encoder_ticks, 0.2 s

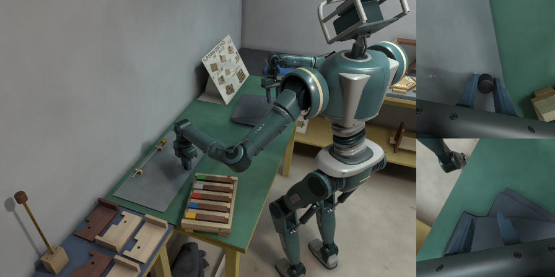R joints 66 10 -72 83 -104 103 -102, 428 8 141, -19 3 -98, 14 99 0, 40. L joints -10 57 12 86 -122 88 -89, 334 559 24, 0 0 -100, -98 -18 0, 27. Torso joints 422. Base. Camera -663 980 989, 70 -38 -60, -50 -87 -3
2805,2163,1234,2997,862,3217,884,40,1937,2699,2183,3029,657,3050,1030,27,422,0,0,2048

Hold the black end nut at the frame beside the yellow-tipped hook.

2804,2163,1234,2997,862,3217,884,40,1937,2699,2183,3029,657,3050,1030,1,422,0,0,2048
